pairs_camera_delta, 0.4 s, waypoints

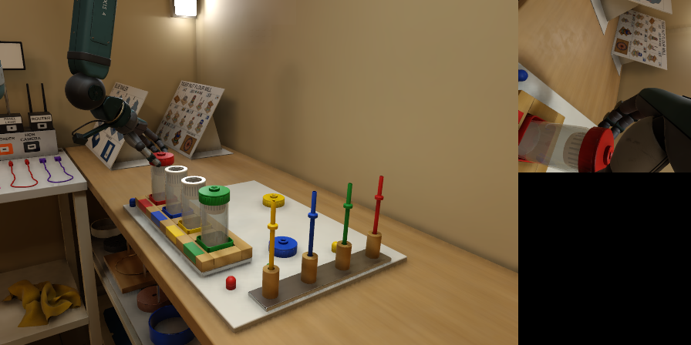R -245 -36 982, 61 74 27, -6 -30 95, 55, tips 15 10 124, 22 81 126, 4 80 125. Base. Camera 418, 2 -95 -30

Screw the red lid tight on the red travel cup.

position x=+1 y=+0 z=+0 rotation rx=+0.4 ry=+3.7 rz=+8.9 grip=-17 thumb thumb_x=+1 thumb_y=+21 thumb_z=-3 index index_x=-1 index_y=-10 index_z=-2 middle middle_x=+0 middle_y=-5 middle_z=-2 | base forward=+0 left=+0 turn_left=+0.0
